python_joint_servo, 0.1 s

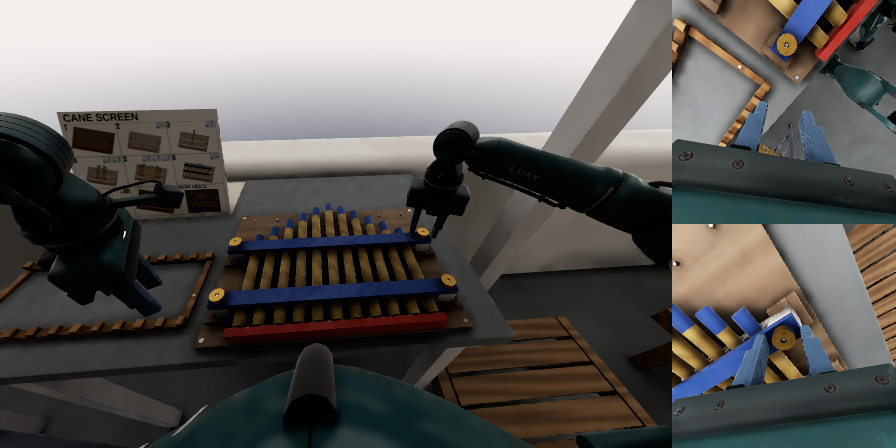R joints 82 49 -79 98 -94 96 69, 480 -242 69, 0 1 -100, -36 -93 -1, 38. L joints 137 67 -124 135 -70 85 -3, 308 250 140, -1 0 -100, -91 -42 1, 38. Torso joints 310. Base. Head -4 42. Camera 113 -6 433, 74 -6 -67, -8 -100 0
right.servo_j([1.437, 0.863, -1.376, 1.710, -1.637, 1.669, 1.206])
right.gripper.move(0.038)
left.servo_j([2.385, 1.162, -2.161, 2.355, -1.230, 1.488, -0.052])
left.gripper.move(0.038)
torso.move(0.310)
base.move(0.000, 0.000, 0.000)
head.move(-0.077, 0.732)

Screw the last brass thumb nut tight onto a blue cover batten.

right.servo_j([1.447, 0.863, -1.371, 1.711, -1.630, 1.681, 1.205])
